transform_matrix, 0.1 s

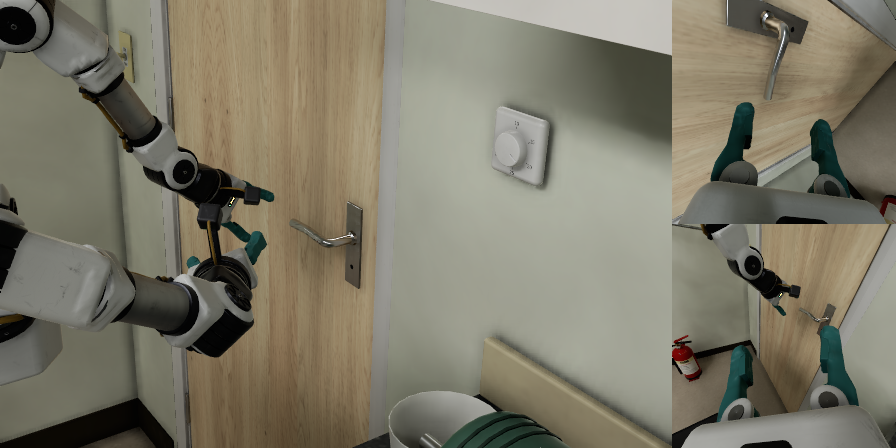R 365 -198 1155, 52 85 -8, 80 -45 39, 72. L 554 67 1073, 78 11 -62, -61 -5 -79, 60. Camera -107 -1111 1639, 53 75 -40, 82 -57 2
right matrix: -0.291 0.804 0.519 0.365 0.265 -0.454 0.851 -0.198 0.919 0.385 -0.081 1.155; gripper: 0.072
left matrix: 0.115 -0.615 0.780 0.554 -0.993 -0.051 0.106 0.067 -0.025 -0.787 -0.616 1.073; gripper: 0.060

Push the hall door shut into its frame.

done
